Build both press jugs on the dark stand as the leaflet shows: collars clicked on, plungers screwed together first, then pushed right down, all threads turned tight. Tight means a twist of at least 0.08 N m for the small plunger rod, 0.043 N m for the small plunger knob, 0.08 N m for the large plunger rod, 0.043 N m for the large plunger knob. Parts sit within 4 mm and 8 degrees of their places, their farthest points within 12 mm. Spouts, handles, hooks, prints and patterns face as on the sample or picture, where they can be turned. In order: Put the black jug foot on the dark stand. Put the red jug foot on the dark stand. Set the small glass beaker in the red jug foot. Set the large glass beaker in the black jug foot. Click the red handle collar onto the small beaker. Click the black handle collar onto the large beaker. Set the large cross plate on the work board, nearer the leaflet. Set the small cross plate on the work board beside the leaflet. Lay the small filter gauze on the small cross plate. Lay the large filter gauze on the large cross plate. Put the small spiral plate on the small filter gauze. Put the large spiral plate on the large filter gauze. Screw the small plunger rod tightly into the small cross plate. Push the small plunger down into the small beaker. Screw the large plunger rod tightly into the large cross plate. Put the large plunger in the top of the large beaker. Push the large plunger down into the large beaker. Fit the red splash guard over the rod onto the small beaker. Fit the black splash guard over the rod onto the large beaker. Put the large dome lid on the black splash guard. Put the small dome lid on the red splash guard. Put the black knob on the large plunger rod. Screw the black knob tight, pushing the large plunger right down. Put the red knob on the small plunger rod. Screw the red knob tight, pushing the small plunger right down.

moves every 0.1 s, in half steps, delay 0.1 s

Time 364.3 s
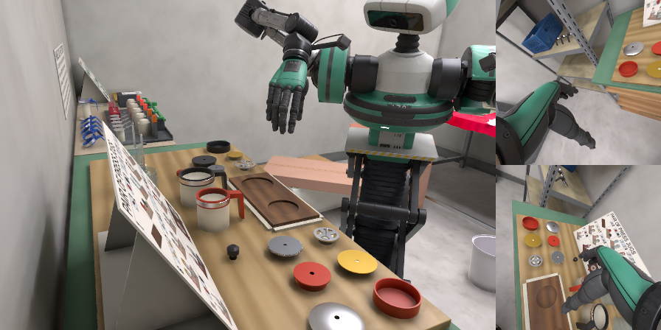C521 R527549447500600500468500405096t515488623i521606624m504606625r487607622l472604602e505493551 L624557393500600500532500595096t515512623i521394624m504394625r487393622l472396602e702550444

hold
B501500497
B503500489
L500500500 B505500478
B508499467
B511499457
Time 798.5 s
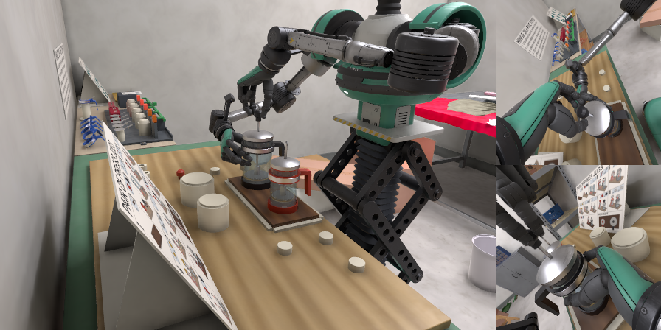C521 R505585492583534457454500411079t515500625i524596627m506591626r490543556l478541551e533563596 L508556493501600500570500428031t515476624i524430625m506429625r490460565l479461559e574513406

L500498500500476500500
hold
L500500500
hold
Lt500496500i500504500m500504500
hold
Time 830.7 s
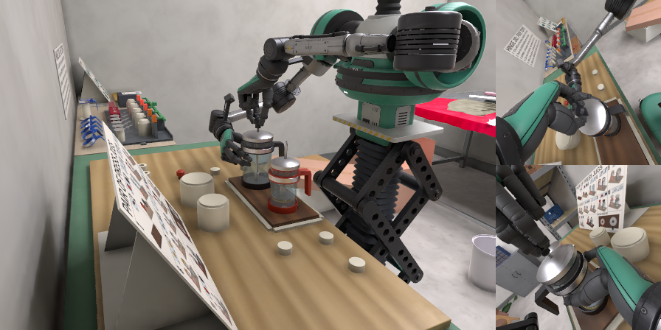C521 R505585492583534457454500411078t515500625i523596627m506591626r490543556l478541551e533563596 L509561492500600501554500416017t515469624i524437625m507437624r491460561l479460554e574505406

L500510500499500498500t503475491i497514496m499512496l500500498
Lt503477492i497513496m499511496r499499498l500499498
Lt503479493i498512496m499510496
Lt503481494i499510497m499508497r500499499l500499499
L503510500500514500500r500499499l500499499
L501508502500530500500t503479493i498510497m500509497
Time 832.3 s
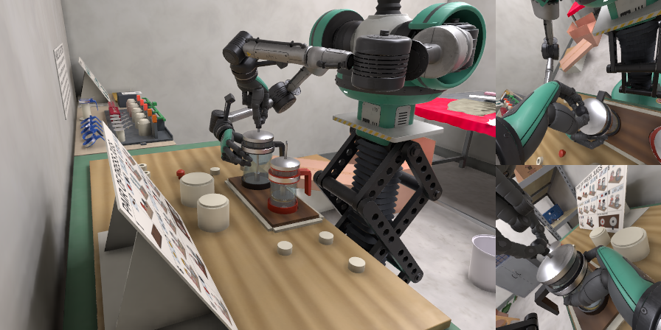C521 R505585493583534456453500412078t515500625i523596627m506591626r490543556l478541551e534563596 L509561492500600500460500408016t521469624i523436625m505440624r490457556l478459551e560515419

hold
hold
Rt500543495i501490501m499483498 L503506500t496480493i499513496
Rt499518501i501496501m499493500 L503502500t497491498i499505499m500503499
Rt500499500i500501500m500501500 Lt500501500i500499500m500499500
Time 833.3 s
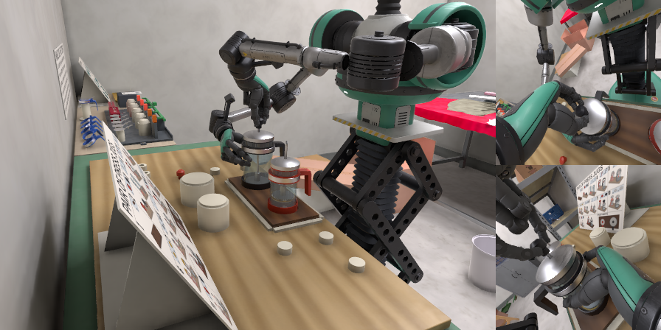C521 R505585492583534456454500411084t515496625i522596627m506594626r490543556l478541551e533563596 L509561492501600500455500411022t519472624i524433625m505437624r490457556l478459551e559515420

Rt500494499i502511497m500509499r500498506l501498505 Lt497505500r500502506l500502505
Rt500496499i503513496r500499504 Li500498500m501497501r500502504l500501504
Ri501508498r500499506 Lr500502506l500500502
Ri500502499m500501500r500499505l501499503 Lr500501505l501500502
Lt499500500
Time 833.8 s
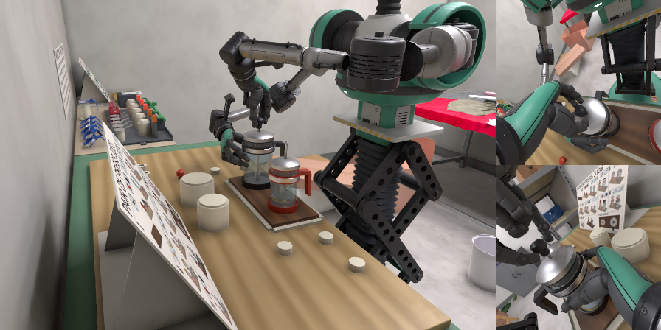C521 R505585492583534457454500411096t515490624i524606624m506604625r490541561l479539555e533563596 L509561492501600500455500411034t516478624i524428625m506429625r490459561l478460555e559515420

Rr500500502l500500502
R497498503t500507501i500492501m500497500r500500501l500500502 L500496500r500500501l500500502
R484492508t500512501i500487501m500491500 L500480500r500500501e499484498
R469486516t500514501i500485501m500488500 L500464497500498500500l500500502
R452482524t500512500i500487500m500488500 L501452486500492500500
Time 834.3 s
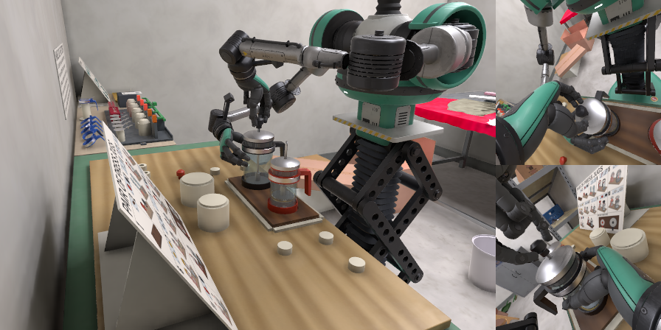C521 R504585493583534457454500411088t515496624i524598625m506601625r490540566l479539559e533563596 L509560492501600500455500411034t515478624i524428625m506429626r490460566l478461558e559513420

R441478529504500505500t500497500i500487500m500488500 L503454466500482500500
R432488528511498519500i500488500m500488500 L503476432500466500500
R427502522517496536500i500489500m500488500 L507500405500454500500e572496430
R422512516525494549500i500495500m500490500 L508510391500446500500e589498426
R421518514530494558500i500496500m500495500 L507512390501444502500e591500434
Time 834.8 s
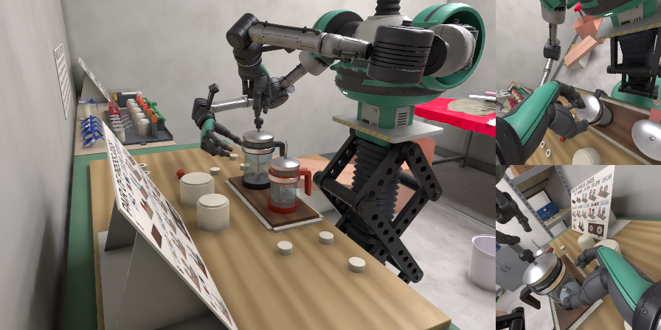C521 R488582500578548460455499411067t515497625i524578625m506581625r490540566l479539559e525558594 L510552479501600500476500403034t515478624i524428625m506429626r490460566l478461559e569510410

R419522515530494564500t500505501 L507514390500444500500e592502444
R419524515530494564500t500520501i499491499m500493498r500501498l500501499 L508512391500444500500e589502454
R420524517528496565500t500504500i500500501m500499500r500500501l500501500 L507510393500444500500e589500462
R423526514527496563500t500504499i500502500r500500501 L505510391500444500500
R432520512525496558500t500504499 L507510390500444500500
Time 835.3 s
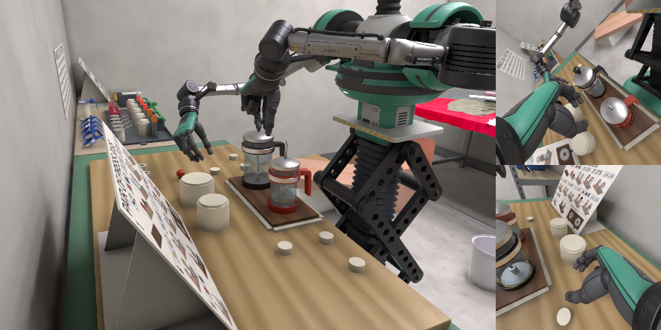C521 R464590505540590483459500409047t515509626i523570625m506572624r490541565l479539559e517549590 L511556449500600501528500404034t515478624i524428625m506429626r490460566l478461559e593510396

R442520509521496550500t500508499m500501500 L508512391497444500500
R458516506515498537500t500511500 L507512393497444500500
R474510503509498524500t501512498i500494499m500494498r500500499 L505510391500444500500
R488504502503500513500t502527494i499486497m500486496r500500497l500500498 L505510391500444500500
R498502501501500504500t500501500i500501500m500500501r500500499l500499500 L508510394500444500500e543494498
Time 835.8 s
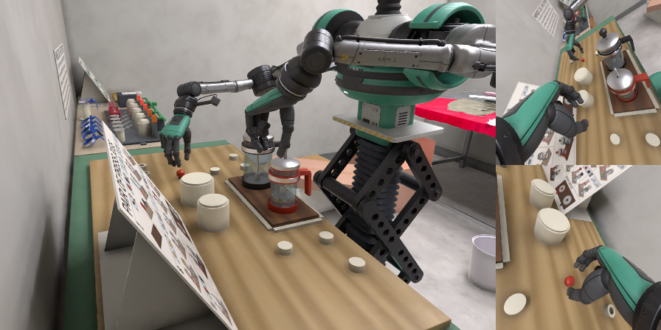C521 R449595508502600500462500408040t515518624i524573625m506573625r490540566l479540559e515547590 L513559420500600500573500431034t515478624i524428625m506429626r490460566l478461559e611511392

Rm500506502r500500501 L507510405500450500500e536492499
R500500500 L506508420500458500500
L504508442499470498500
L502502462497480500500
L500502482
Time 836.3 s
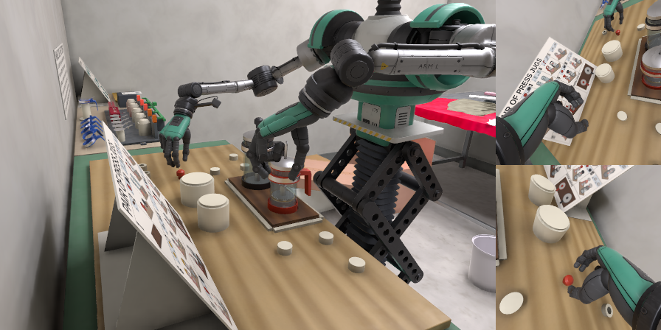C521 R449595508500600500462500408039t515519624i524574625m506574625r490540566l478539559e515547590 L515561397501600501594500467034t515478624i524428625m506429626r490460566l478461559e620510392

L501500494500498500500
hold
hold
R500512500
R501526502
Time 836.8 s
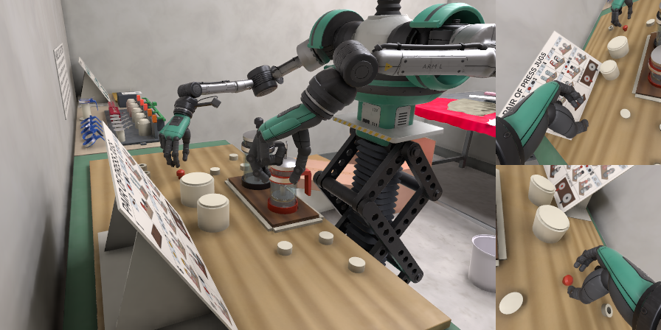C521 R449595508500600500462500408040t515519624i524574625m506574625r490540566l478539559e515547590 L515561394501600501596500471034t515478624i524428625m506429626r490460566l478461559e620510392

R501532502
R501532502
R501530502
R500524500
R500514500
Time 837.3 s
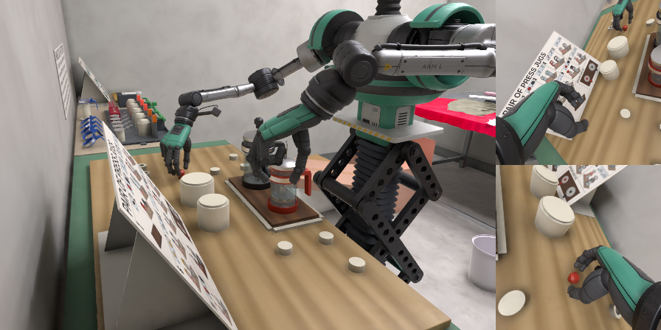C521 R449603508500600500462500408040t515519624i524574625m506574625r490540566l478539559e516550589 L515561394501600501596499471034t515478624i524428625m506429626r490460566l478461559e620510392

hold
hold
hold
Rt500506500i500496500m500495500
hold
Rt500506500m500495500
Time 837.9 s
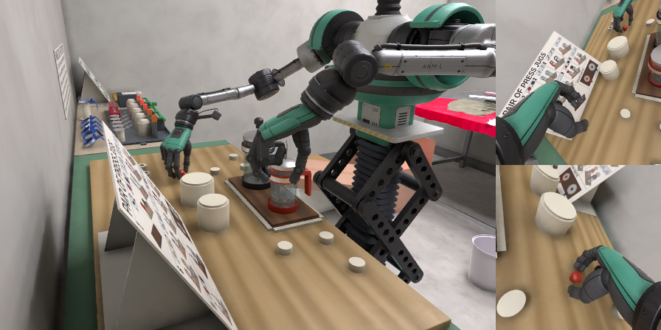C521 R449605508500600500462500408035t515522624i524572625m506572625r490540566l478539559e517550588 L515561394501600501596499471034t515478624i524428625m506429626r490460566l478461559e620510392

Rt500504500i500496500m500495500
Rt500504500m500495500
Rt500504500i500496500m500495500
Rt500504500i500496500m500495500
Rt499500500m500499500
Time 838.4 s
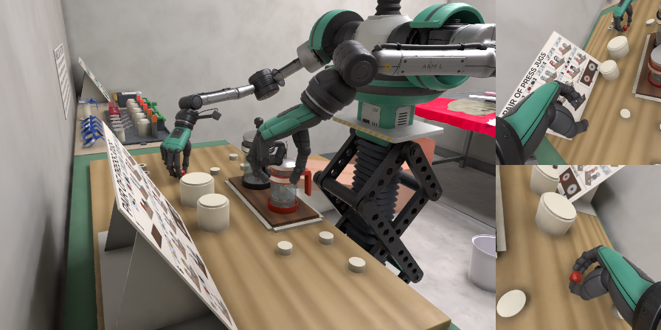C521 R449605508500600500462500408023t516528625i524566625m506565626r490540566l478539559e517550588 L515561394501600501596499471034t515478624i524428625m506429626r490460566l478461559e620510392

Ri500496501
Ri500496500
Ri500495500
hold
Rt501507499m500497499r500500499l501501500
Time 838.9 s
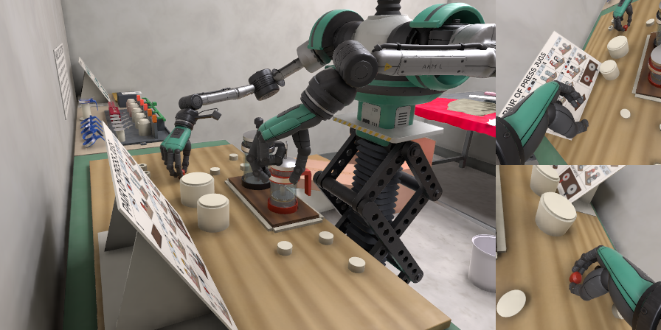C521 R449605508500600500462500408021t514526625i524561626m506564626r490540566l478539559e517550588 L515561394501600501596499471034t515478624i524428625m506429626r490460566l478461559e620510392

Rt502512497i499497498m500495498r500500497l501501498
Rt502513497i499496498m500495498
Ri499495498m500494498r500500497l501500497
Ri499494498r500500497
Rt500510497r500500497l500500498
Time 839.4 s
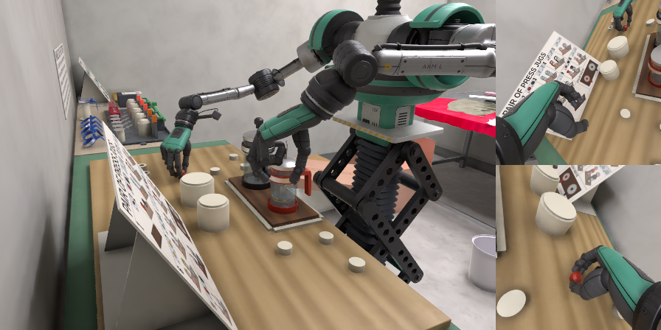C521 R449605508500600500462500408019t515529624i524562625m506563625r490540563l479539556e517550588 L515561394501600501596499471034t515478624i524428625m506429626r490460566l478461559e620510392

Rr500500497l500500498
R500490500 L501502504502500499500t500506500i500494500m500494500
R500474500t500511497i499495499r500501497l500501498 L500508513510502497500t500512500i500489500m500488500
R505450496 L501516526520502493500t500516500i500484500m500484500
R512428490e490474516 L502524537529504491500t500518500i500483500m500483500
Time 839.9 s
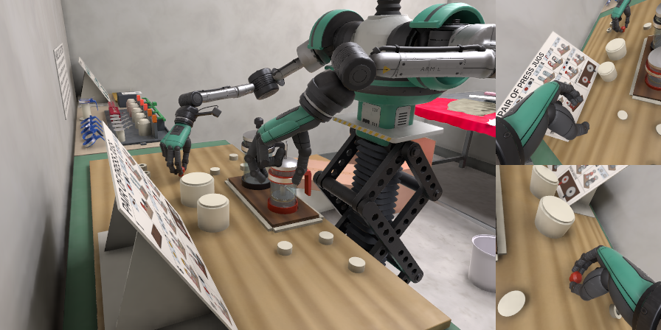C521 R449601508500600500462500408019t515529624i524561625m506563625r490541559l479540553e516550589 L515563396502600506595499470050t515485624i524420626m506420626r490460566l478461559e620511392

R524410482500502500500r500501498l500501498 L503532550539506488500t500516500i500485500m500485500
R536404475 L503542563548508483500t500510500
R540402469500502500500 L502548571556508479500
R540400469500502500500t501513497i499493498m499494498r499501499l500501499 L501552572559508480500
R541402468t501515496m499493497 L501552572557508478500
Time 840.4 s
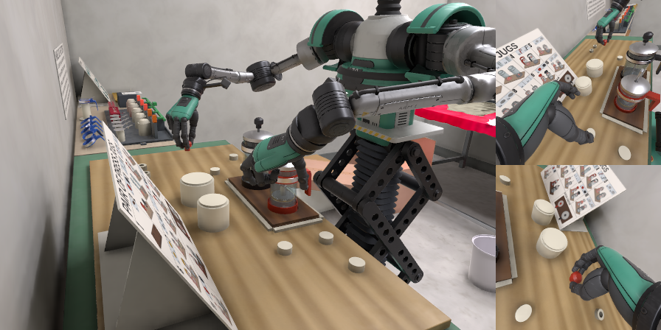C521 R457577502499600500460500408019t515529624i524561625m506563625r490542556l478541551e514543592 L516573413518587545593499464086t515504624i524403626m506403626r490460566l478461559e612516392

R542404470502502499500r499501499 L502554574556508477500
R550412463 L502554574556508477500
R562426453499502498500i499492498r500501500 L503552573555508475500e449582535
R576450444499502498500 L504548567549508475500e456590544
R585474439500502500500 L505546559543506477500e464582548
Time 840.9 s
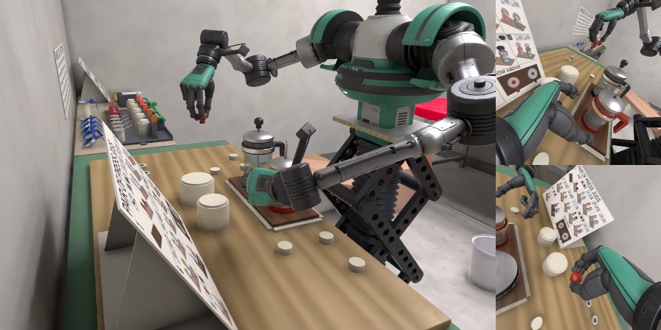C521 R471554492500600500459500409018t515529624i524561626m506563625r490543556l478542551e509538588 L517585434538548579590499457086t515504624i524403626m506403626r490460566l478461559e598532398

R590490436500502500500 L503534547533504483500e472562542
R591496434 L503524534522504489500e482542531
R591498434502502499500 L501512520513502494500e488524520
R591500434 L501506507
R590498436499502498500 L501500502
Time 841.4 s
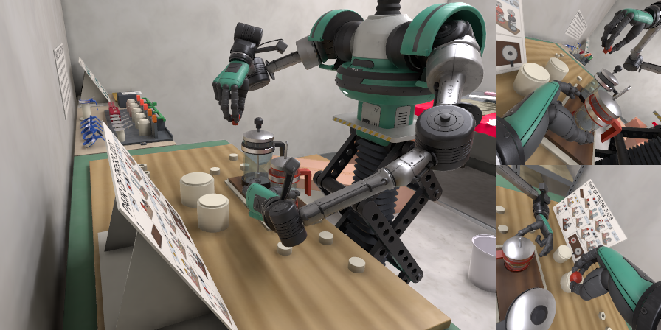C521 R495553475500600501457501410018t515529624i524561626m506563625r490543556l478542551e507539575 L518591444545524586589499454086t515504624i524403626m506403626r490460566l478461559e591547407

R591500437t501513497i499494498m500494498
R589498438500502500500t501511497i499495498m500495498
R585498439500504500500
R571498448
R553500464498502501500
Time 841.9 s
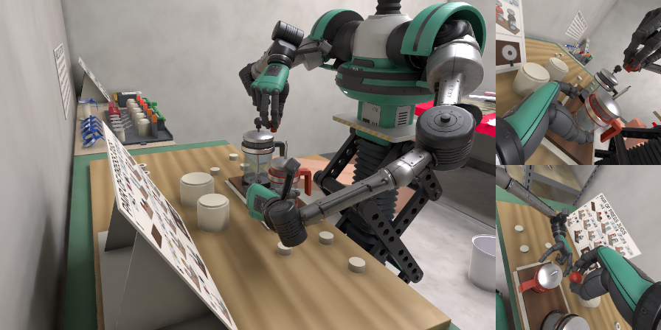C521 R518553458500600500454501411018t515529624i524561625m506563625r490543556l478542551e508541556 L518591444545524586589499454086t515504624i524403626m506403626r490460566l478461559e591547407

R530500480e502492475
R512498493
hold
hold
hold
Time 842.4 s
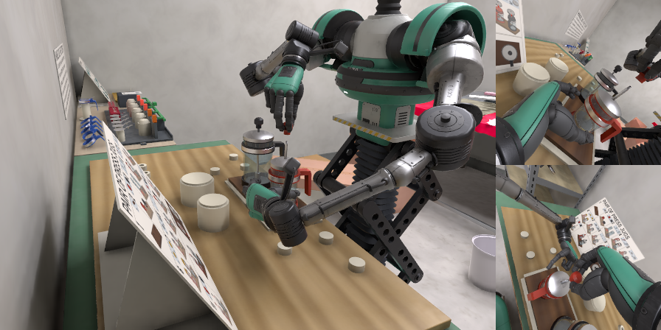C521 R524553454500600500454500411018t515529624i524561625m506563625r490543556l478542551e509540549 L518591444545524586589499454086t515504624i524403626m506403626r490460566l478461559e591547407

hold
R500508500 L506502510
R499514498 L514506523e518518500
L520508533502500499500e528524503
R500504500 L521510537e531522503
L517508533500500500500e524514501
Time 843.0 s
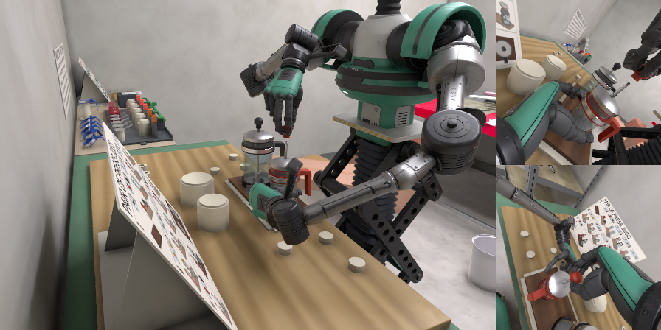C521 R524554454500600500454500411018t515529624i524561625m506563625r490543556l478542551e509541550 L521592448545523586589499453086t515504624i524403626m506403626r490460566l478461559e595550408

L512506524
L507502512
hold
hold
hold
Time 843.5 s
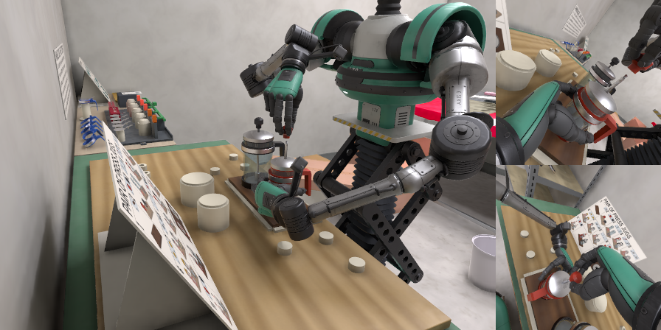C521 R524555454500600500454500411018t515529624i524561625m506563625r490543556l478542551e509541550 L524594454545523586589499454086t515504624i524403626m506403626r490460566l478461559e599552407

Lt500494500i500505500m500505500
Lt500488500i500510500m500511500
Lt500489500i500511500m500511500
Lt500494500i500502500m500502499
Lt501481499i499508500m500508499r500500498l501500498
Lt502468495i499514499m500515497r500500497
Lt502466494i499517499m500517497l501500497
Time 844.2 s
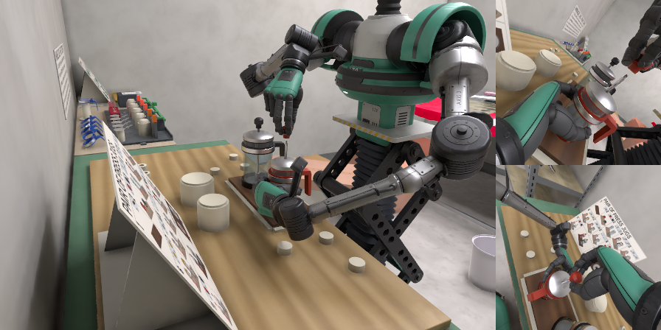C521 R524555454500600500454500411018t515529624i524561625m506563625r490543556l478542551e509541550 L524594454545523586588499453064t515491624i523413626m506412625r490460566l478461559e599552407

Lt502469494m500517497r500500497
Lt501476496i499513499m500513498r500500497l501500498
Lt501483498i500509499m499510499l500500498
Lt500488499i500507500m499507499r500500497l500500498
R501504502 Lt500492500i500504500m500505500l500500498
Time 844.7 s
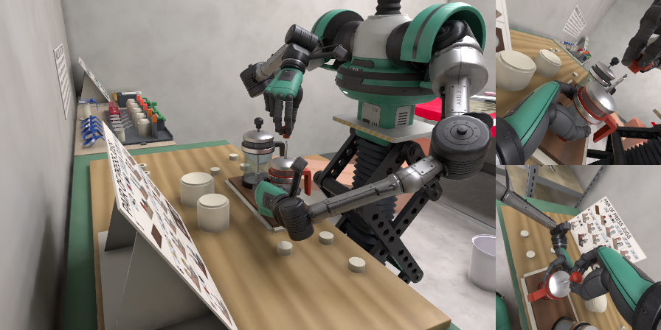C521 R524555454500600500454500411018t515529624i524561625m506563625r490543556l478542551e509541550 L524594454545523586588499453062t515490624i524414625m506413625r490460561l479460555e599552407

R503512503 Lt500494500i500503500m500504500r500499497l500499498
R503516503 Lt500495500i500502500m500503500r500499499
R501514502 Lr500498500l500499500
R500508500 Lt501490500i500504500m500505500r500499500
Lt501487499i500506500m500506499r500499499l500499499
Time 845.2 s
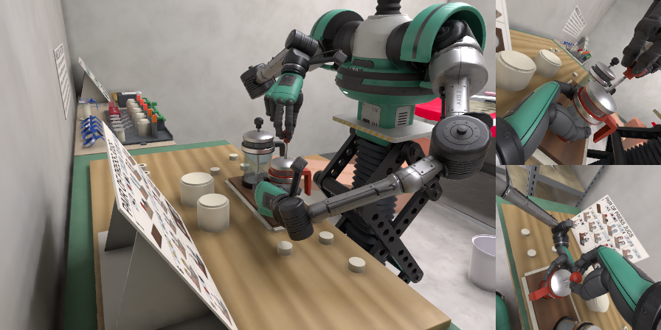C521 R524558454500600500454500411018t515529624i524561625m506563625r490543556l478542551e510542551 L523594454545523586589499453063t515492624i524413625m506413625r490459559l478459553e599552407

Rt500511497i498494498m501494498 Lt501486499m500507499r500499498
Lt501487499
Lt500489499m500506499r499499498l500500499
Lt500490500i499505500
R501498502502502499500t500508498i500496499m500496499 Lt500491500i499504500m500505500
R500498500500510500500t500503500i500499500m500499500 Lt500492500
R500498500500518500500t500501500 Lt501490500
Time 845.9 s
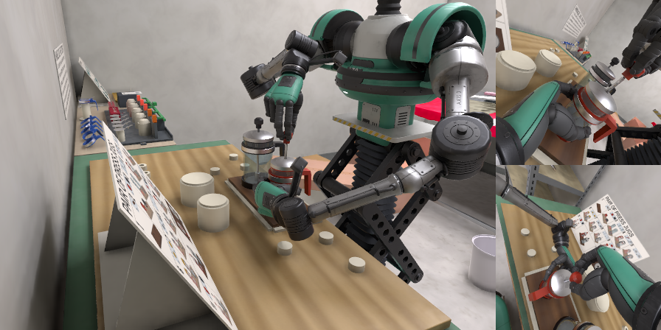C521 R524558455500600500453500412019t515528624i523561625m507563625r490543556l478542551e510542551 L524594454545523586589499453063t515491624i523414625m506413625r489457556l478458551e599552407

R500500500500528500500t500501500i500499500m500499500 Lt501487499i500506500m500506499
R500500500500538500500e499484477 Lt501486499m500507499
R500500500501550502500e490458472
R497500503501558502500e486440468 Lt500487499
R497500503500554500500t501503499i499499499m500499499e489442468 Lt500488499
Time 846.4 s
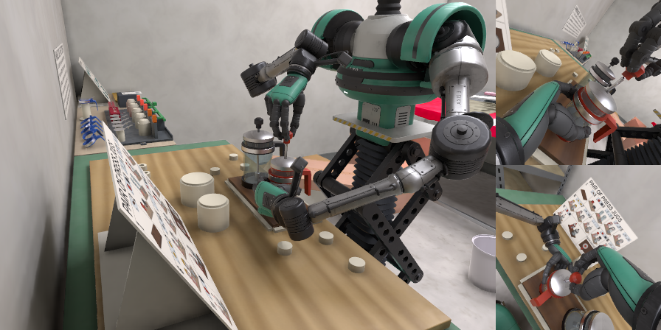C521 R524558454500600500429500429021t514527625i524561626m507564626r490543556l478542551e510539546 L524594454545523586589499453062t515491624i524414625m506413625r489457556l478458551e599551408

R497500503500544500500e493450472 Lt500489499i500505500m500506499
R500498500500524500500m500498499
R500498500t500504499 Lt500490500m499505500
Rt501506499m499498499r500497510l501497509 Lt500491500i500504500
Rt501511498i500496499m499496499r500498508l501497507 Lt500492500
